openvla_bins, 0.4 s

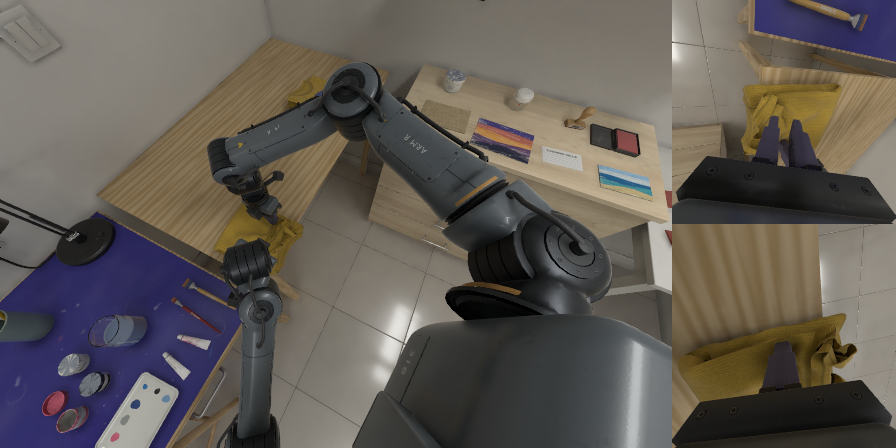R -206 -15 732, 9 47 88, 89 35 -28, 0. L -215 85 601, -28 8 96, -82 -54 -20, 18. Base. Head -56 65. Camera 680, 0 -43 -90

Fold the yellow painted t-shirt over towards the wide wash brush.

132 130 127 128 128 128 54 128 128 128 128 128 128 48 128 128 128 128 128
